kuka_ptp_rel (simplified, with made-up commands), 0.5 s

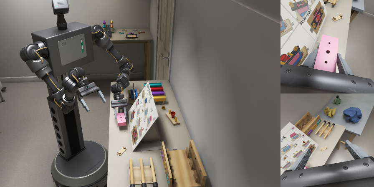R joints 26 -10 1 131 -34 -112 -150, 556 -200 1197, 73 -6 -68, -8 -100 0, 106. L joints 26 29 -59 108 -24 -50 -124, 492 59 931, 54 -45 -71, -64 -77 0, 55. Torso joints 911. Base. Camera 1453 -922 1968, -53 66 -53, 78 63 0

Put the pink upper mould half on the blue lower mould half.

L: PTP_REL {A1 -8.13, A2 17.30, A3 1.89, A4 14.87, A5 2.71, A6 4.98, A7 0.11}
L: GRIP(45.4)
